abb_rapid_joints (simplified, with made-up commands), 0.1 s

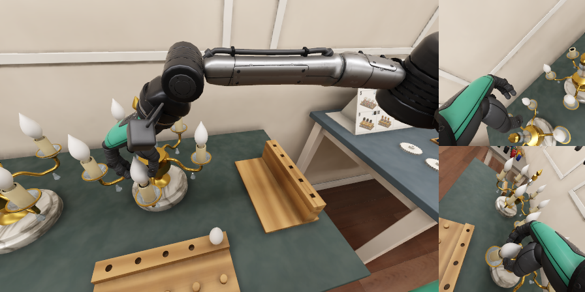R joints 115 33 -94 114 94 -53 13, 415 63 249, 3 -1 -100, 34 94 0, 28, tips 15 25 124, 24 68 125, 7 68 125, -9 40 60, -21 39 55. L joints 123 61 -74 86 91 -92 14, 536 326 462, 0 0 -100, -98 20 0, 43, tips 15 -18 124, 24 -76 125, 6 -76 125, -10 -40 66, -21 -39 59. Torso joints 219. Base. Head -14 32. Camera 154 -22 518, 73 -21 -65, -24 -97 4
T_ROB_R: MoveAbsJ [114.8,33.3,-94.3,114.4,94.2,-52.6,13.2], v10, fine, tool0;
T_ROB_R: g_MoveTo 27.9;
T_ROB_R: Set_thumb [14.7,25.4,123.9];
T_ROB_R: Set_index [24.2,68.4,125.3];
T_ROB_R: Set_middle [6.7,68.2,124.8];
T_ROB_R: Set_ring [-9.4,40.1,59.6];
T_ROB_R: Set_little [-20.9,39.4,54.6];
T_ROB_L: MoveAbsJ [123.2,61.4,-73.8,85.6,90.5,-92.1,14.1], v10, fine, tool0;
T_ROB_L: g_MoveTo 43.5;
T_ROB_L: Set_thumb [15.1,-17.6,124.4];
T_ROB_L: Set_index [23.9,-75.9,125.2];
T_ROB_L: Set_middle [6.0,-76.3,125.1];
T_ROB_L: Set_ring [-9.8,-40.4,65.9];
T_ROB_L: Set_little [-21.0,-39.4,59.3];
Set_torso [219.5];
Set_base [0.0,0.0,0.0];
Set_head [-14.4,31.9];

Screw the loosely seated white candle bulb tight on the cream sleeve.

T_ROB_R: MoveAbsJ [119.3,31.0,-97.2,120.3,77.4,-58.5,51.4], v300, fine, tool0;
T_ROB_R: g_MoveTo 12.9;
T_ROB_R: Set_thumb [16.0,37.7,120.8];
T_ROB_R: Set_index [23.2,61.5,123.3];
T_ROB_R: Set_middle [6.5,62.0,122.8];
T_ROB_R: Set_ring [-9.5,40.2,57.5];
T_ROB_R: Set_little [-20.7,39.4,53.3];
T_ROB_L: MoveAbsJ [123.1,61.5,-73.9,85.7,90.5,-92.0,14.1], v10, fine, tool0;
T_ROB_L: g_MoveTo 43.2;
T_ROB_L: Set_thumb [15.1,-17.8,124.4];
T_ROB_L: Set_index [23.8,-75.5,125.1];
T_ROB_L: Set_middle [5.6,-76.4,125.1];
T_ROB_L: Set_ring [-9.9,-40.4,65.7];
T_ROB_L: Set_little [-21.6,-39.3,59.4];
Set_base [0.0,-0.2,0.0];
